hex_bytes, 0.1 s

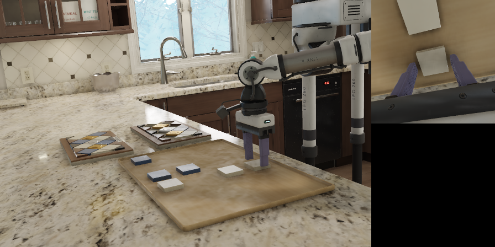R 157 318 987, 0 100 0, -39 0 92, 60. Base. Camera 348, -2 21 98, 100 9 0

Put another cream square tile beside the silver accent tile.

7FE7FE813800800800744800800800
